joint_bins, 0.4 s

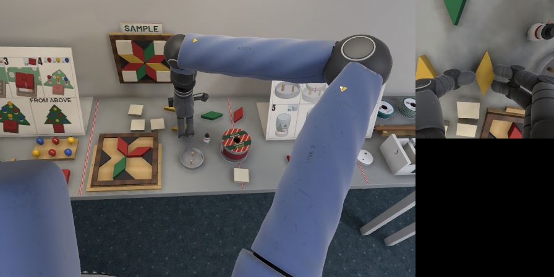R joints 113 16 -114 104 -68 17 -28, 722 27 18, 0 0 -100, -91 -42 0, 26, tips 0 -26 159, 15 22 160, -15 22 160. Torso joints 505. Base. Camera 78 -155 859, 59 8 -80, 23 -97 7

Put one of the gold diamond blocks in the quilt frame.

138 127 139 139 122 137 157 19 128 128 128 128 128 128 128 128 128 127 128 128 128
